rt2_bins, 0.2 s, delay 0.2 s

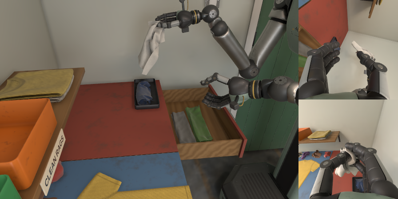R 686 -205 1259, 99 4 -14, 4 -100 1, 0, tips 0 -3 141, 23 1 143, 0 14 147, -23 2 143. L 553 123 1101, 75 -58 -31, 30 -11 95, 44, tips 0 32 145, 23 -30 147, 0 -30 147, -23 -30 147. Base. Camera 813 790 1511, -6 -84 -54, -100 9 -3

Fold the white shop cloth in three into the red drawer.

0 127 128 128 128 128 128 255 128 128 128 128 128 128 128 128 128 128 128 128 127 128 128 128 128 128 165 128 128 128 128 128 128 128 128 128 128 128 128 128 128 128
